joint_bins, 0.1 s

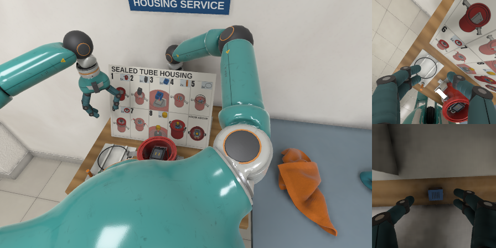R joints 108 56 -121 72 -60 59 150, 570 -301 54, 2 -1 -100, 57 82 0, 78, tips 0 -48 145, 12 47 147, -12 47 147. L joints 104 35 -68 85 -83 98 -16, 472 6 205, 0 0 -100, 2 -100 0, 51, tips 0 35 146, 12 -34 147, -12 -34 147. Torso joints 474. Base. Camera -136 -48 702, 63 -25 -74, -40 -91 -3

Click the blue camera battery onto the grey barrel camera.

128 128 128 127 128 128 128 158 128 128 128 128 128 128 128 128 128 128 128 128 128 128 128 128 105 128 128 128 128 128 128 128 128 128 128 128 128 128
